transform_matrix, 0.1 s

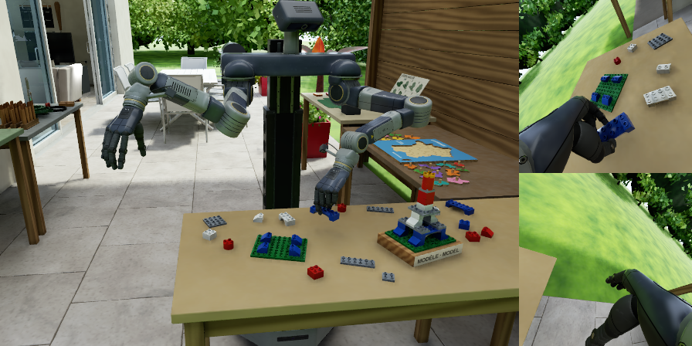R 562 -540 297, 0 0 -100, 91 -41 0, 96, tips 15 -12 123, 21 106 124, 4 106 125, -13 107 122, -28 104 102. L 491 34 83, 0 0 -100, -58 81 0, 15, tips 15 -26 124, 16 -67 125, 6 -44 65, -10 -41 57, -21 -41 52. Base. Camera 1658 -324 632, -94 12 -33, 12 99 0
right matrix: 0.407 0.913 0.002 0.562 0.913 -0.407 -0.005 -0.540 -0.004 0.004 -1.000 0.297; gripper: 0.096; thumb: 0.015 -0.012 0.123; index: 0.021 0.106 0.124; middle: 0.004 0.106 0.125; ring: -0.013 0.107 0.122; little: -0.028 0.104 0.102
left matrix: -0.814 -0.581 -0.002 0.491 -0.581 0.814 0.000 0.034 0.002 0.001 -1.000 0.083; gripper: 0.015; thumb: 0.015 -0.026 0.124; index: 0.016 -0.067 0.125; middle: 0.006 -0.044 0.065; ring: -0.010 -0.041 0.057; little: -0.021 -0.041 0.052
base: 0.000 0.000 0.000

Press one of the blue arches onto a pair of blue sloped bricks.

right matrix: 0.407 0.913 0.002 0.562 0.913 -0.407 -0.004 -0.540 -0.003 0.003 -1.000 0.297
left matrix: -0.706 -0.708 0.001 0.505 -0.708 0.706 0.001 -0.003 -0.002 0.000 -1.000 0.091; gripper: 0.000; thumb: 0.016 -0.038 0.121; index: 0.017 -0.056 0.122; middle: 0.006 -0.045 0.063; ring: -0.011 -0.042 0.056; little: -0.021 -0.042 0.051
